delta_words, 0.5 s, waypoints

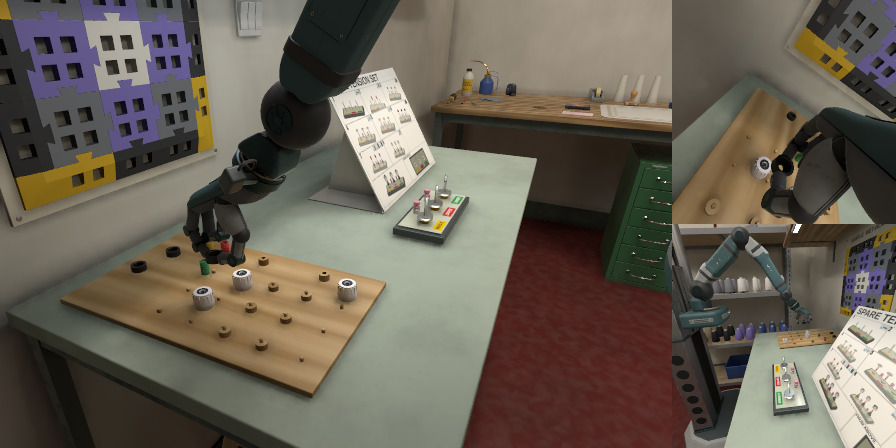R -161 290 502, -8 99 -11, -82 0 57, 10, tips 18 29 106, 18 63 108, 7 44 64. Base. Camera 375, 0 42 91, 100 0 0

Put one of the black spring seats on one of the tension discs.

R right 142 away 142 cw 20 close 4t500502499i501496499m500500500 B500500500
